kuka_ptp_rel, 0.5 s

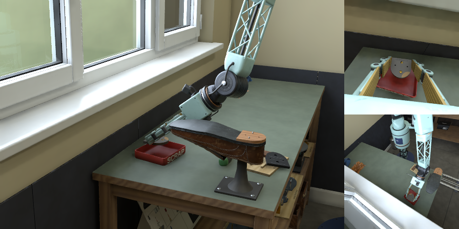R joints -34 62 100 -115 41 -21, 931 365 860, 74 -21 -63, -27 -96 0, 76. Torso joints 213. Base. Camera 691 1876 1429, 12 -94 -31, -99 -13 2

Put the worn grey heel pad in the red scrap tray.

PTP_REL {A1 -0.12, A2 0.44, A3 -0.23, A4 -0.06, A5 0.10, A6 0.24}
GRIP(64.8)
